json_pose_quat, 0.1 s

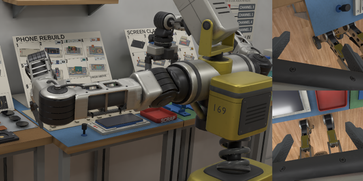R 336 -60 181, 0 0 -100, 0 -100 0, 110. L 359 347 92, 4 -36 -93, -50 -81 29, 110. Base. Camera -825 1048 602, 73 -62 -28, -64 -77 6
{"right": {"position": [0.336, -0.060, 0.181], "rotation": [0.000, -1.000, 0.001, 0.000], "gripper": 0.110}, "left": {"position": [0.359, 0.347, 0.092], "rotation": [0.172, 0.950, -0.252, 0.068], "gripper": 0.110}, "base": [0.000, 0.000, 0.000]}

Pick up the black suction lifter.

{"left": {"position": [0.368, 0.316, 0.086], "rotation": [0.173, 0.918, -0.351, 0.072]}}
